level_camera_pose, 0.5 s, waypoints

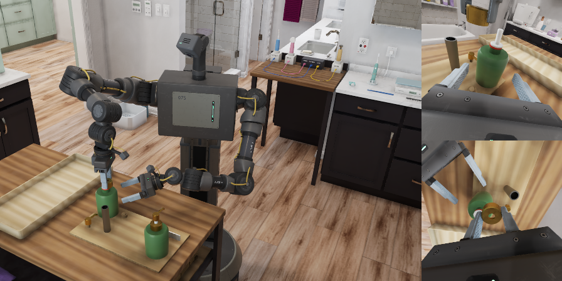R -363 886 1285, 0 100 -1, -7 -1 -100, 41. L -313 976 1344, -94 26 -22, -22 0 97, 97. Base. Camera 1078, 2 48 88, 100 -4 0
R409721571500600499493499400041 L422744586406526478478500597097 B500500500

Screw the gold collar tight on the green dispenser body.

R404719582500600500502500400035
